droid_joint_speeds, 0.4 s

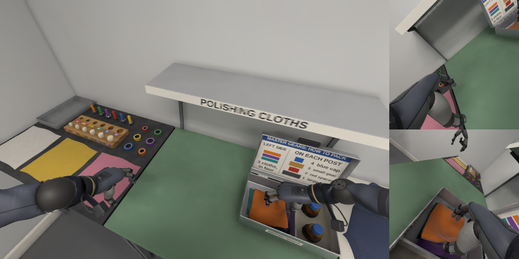R joints 61 75 -103 97 136 -29 -89, 409 -320 64, 4 9 -99, 38 92 10, 61, tips 15 9 125, 24 85 125, 6 85 125, -10 40 66, -22 39 60. L joints 67 79 -99 132 29 -39 55, 415 242 173, 8 -4 -100, -90 43 -9, 70, tips 15 -4 124, 24 -90 125, 6 -89 125, -10 -41 66, -21 -39 60. Torso joints 804. Head 0 43. Camera 133 0 721, 73 0 -68, 0 -100 0

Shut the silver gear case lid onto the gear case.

[0.07, 0.07, -0.01, 0.09, -0.09, -0.01, 0.13, 0.37, 0.000, 0.000, 0.000, 0.000, 0.000, 0.000, 0.000, 0.000, 0.000, 0.000, 0.000, 0.000, 0.000, 0.000, 0.000, 0.00, 0.00, 0.00, 0.00, 0.00, 0.00, 0.00, 0.27, 0.000, 0.000, 0.000, 0.000, 0.000, 0.000, 0.000, 0.000, 0.000, 0.000, 0.000, 0.000, 0.000, 0.000, 0.000, 0.000, 0.00, 0.00]
